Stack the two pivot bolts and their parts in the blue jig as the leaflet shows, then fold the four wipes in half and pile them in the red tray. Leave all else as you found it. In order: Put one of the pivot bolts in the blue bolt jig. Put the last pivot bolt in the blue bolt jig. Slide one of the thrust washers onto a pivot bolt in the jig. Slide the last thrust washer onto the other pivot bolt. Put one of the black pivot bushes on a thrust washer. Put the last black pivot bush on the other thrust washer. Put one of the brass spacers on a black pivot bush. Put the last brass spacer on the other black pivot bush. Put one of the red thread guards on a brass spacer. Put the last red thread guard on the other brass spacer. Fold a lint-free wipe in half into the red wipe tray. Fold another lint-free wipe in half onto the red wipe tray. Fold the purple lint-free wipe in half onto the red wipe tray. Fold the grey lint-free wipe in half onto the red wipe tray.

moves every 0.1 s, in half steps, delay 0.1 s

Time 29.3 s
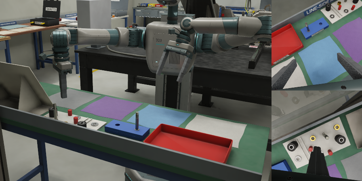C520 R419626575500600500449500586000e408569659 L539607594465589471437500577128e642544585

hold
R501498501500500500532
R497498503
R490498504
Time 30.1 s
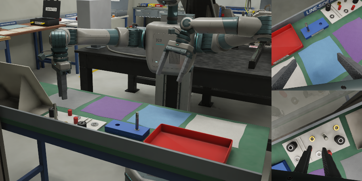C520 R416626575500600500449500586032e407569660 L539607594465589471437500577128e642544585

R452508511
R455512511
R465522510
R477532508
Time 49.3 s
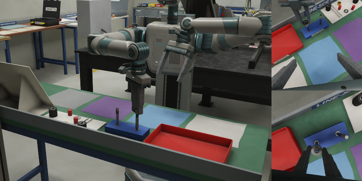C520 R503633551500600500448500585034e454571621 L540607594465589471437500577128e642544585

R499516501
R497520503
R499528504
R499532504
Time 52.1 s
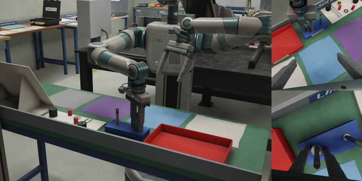C520 R503653551500600500448500585046e453582621 L540607594465589471437500577128e642544585

R499472501
R500456503
R500440503
R500426503
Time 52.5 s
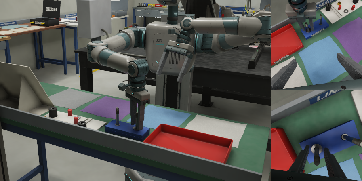C520 R503649551500600500448500585046e453581621 L539607594465589471437500577128e642544585

R499412504
R496404504
R486404511
R470416518
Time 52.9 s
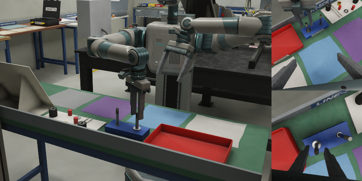C520 R503636551500600500448500585046e453574621 L540607594465589471437500577128e642544585

R445440529
R422464541e433480535
R405482549e418488548
R395492553
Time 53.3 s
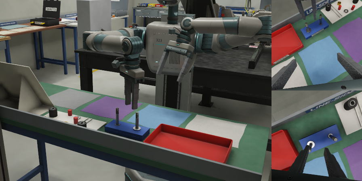C520 R494627556500600500448500585046e447568624 L540607594465589471437500577128e643544585

R392496556
R391498557
R391500557
R391502557
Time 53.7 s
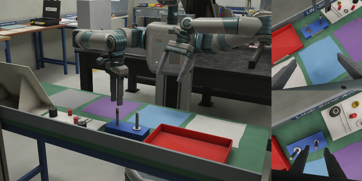C520 R478627564500600500448500585046e433567633 L539607594465589471437500577128e643544585

R394508557
R395514559
R396522557
R396528557
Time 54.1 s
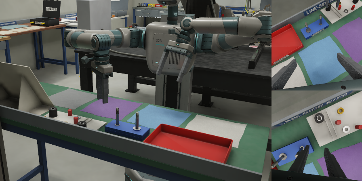C520 R461628572500600500448500585046e420569644 L539607594465589471437500577128e643544585

R398532559
R398536559
R399536557
R404536556
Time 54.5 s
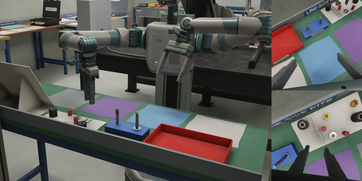C520 R445633581500600500448500585046e410572656 L539607594465589471437500577128e643544585

R413540549e459520566
R429548542e469518554
R450558529500500500500e479524535 Le500504497
R469566520
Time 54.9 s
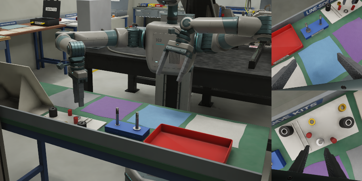C520 R432640588500600500448500585046e402576667 L539607595465589471437500577128e643544585

R486564508
R494558506
R500544503
R503530503
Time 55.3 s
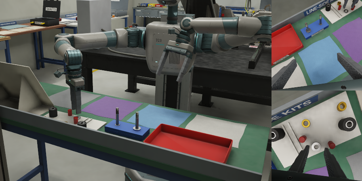C520 R429650589500600500448500585046e401580670 L539607594465589471437500577128e642544585

R501516501
hold
R501502501
hold
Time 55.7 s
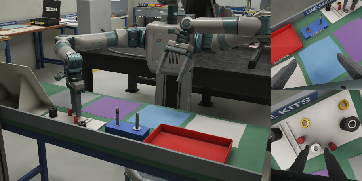C520 R429653589500600500448500585046e401582670 L539607594465589471437500577128e642544585

hold
hold
hold
hold
R504498501
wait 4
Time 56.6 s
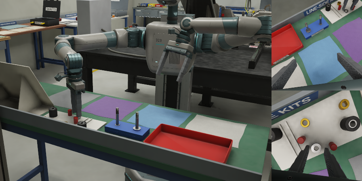C520 R429654589500600500448500585046e401582670 L539607594465589471437500577128e642544585

R501502501
R503508500
R503516500
R503520500
R501520499
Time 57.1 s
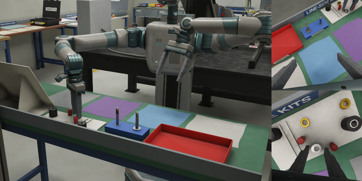C520 R429655589500600500448500585046e401583670 L539607594465589471437500577128e642544585

R501518499
hold
R501506501
hold
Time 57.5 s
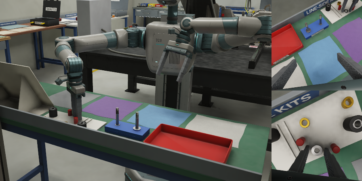C520 R429658589500600500448500585046e401584669 L539607594465589471437500577128e642544585

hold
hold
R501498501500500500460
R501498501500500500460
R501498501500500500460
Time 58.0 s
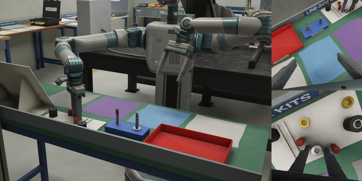C520 R429659589500600500448500585041e401585669 L539607594465589471437500577128e642544585

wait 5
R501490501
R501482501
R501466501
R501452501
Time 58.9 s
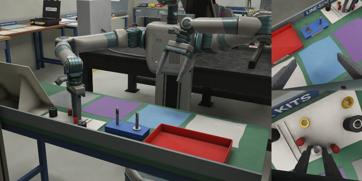C520 R429658589500600500448500585034e401584669 L539607594465589471437500577128e642544585

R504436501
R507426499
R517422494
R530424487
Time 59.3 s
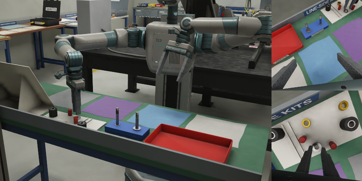C520 R429650589500600500448500585012e401581670 L539607594465589471437500577128e642544585

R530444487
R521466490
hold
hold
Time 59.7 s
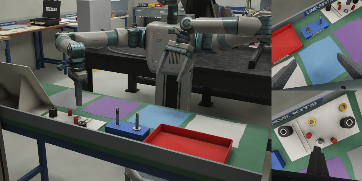C520 R433640587500600500448500585000e403577667 L539607594465589471437500577128e642544585

hold
R497504506500500500540
R493510507500500500540
R484520513500500500533
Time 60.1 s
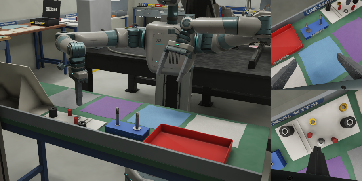C520 R433640587500600500448500585013e403577666 L539607594465589471437500577128e642544585

R479530513
R479538513
R484544510
R490548507
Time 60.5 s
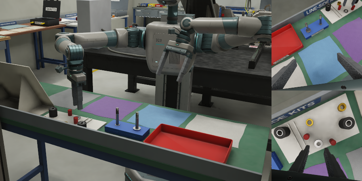C520 R431644588500600500448500585046e402579668 L539607594465589471437500577128e642544585

R497552506
R500552503
R500550503
R501542501
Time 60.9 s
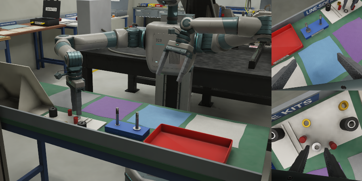C520 R429652589500600500448500585046e401582669 L539607594465589471437500577128e642544585

R501532501
hold
hold
R501502501
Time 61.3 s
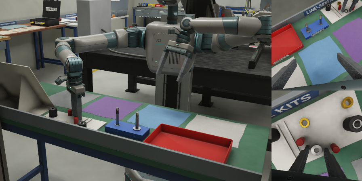C520 R429658589500600500448500585046e401585669 L539607594465589471437500577128e642544585

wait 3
R501498501500500500460
R501498501500500500460
R501498501500500500460
hold
hold
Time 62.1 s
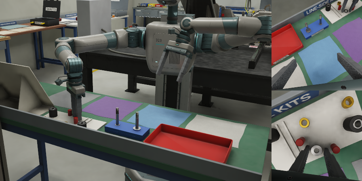C520 R429659589500600500448500585046e401586670 L539607594465589471437500577128e642544585

R501500501500500500460
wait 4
R501498501
hold
R501494501
R501492501
R501488501
R501484501
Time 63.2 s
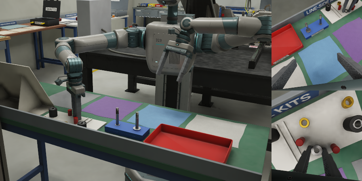C520 R429658589500600500448500585034e401586670 L539607594465589471437500577128e642544585

R501478501
R501472501
R501462501
R503452503
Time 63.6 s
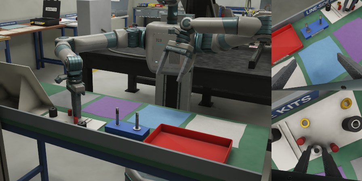C520 R429656589500600500448500585034e401584670 L539607594465589471437500577128e642544585

R506442500
R511434497
R523430492
R538430482
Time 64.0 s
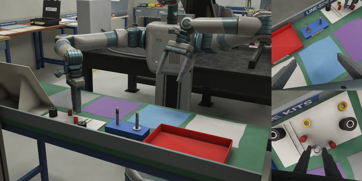C520 R430648589500600500448500585034e401581670 L539607594465589471437500577128e642544585

R557436472e530466448
R575444462e539470437
R584448457e546468430
R591452455
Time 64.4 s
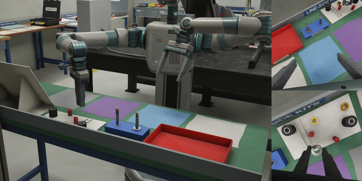C520 R437638585500600500448500585034e404576664 L539607594465589471437500577128e642544585

R592452454
R592454454
R592454454
R592458454
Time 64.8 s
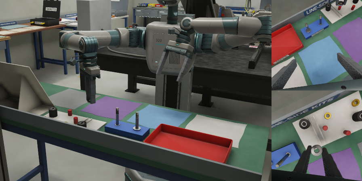C520 R450631578500600500448500585034e412572653 L539607594465589471437500577128e642544585

R595468454
R595478454499500501500
R592488457
R587492459
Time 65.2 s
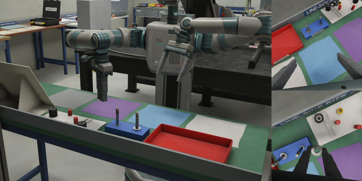C520 R465626570500600500448500586034e422569643 L539607594465589471437500577128e642544585

R577498466
R562502472
R544510482
R526518489
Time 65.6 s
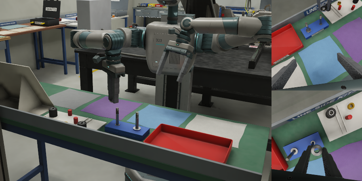C520 R477625564500600500448500585034e431568635 L539607594465589471437500577128e642544585

R513520496
R504518499
R501514501
R500510503
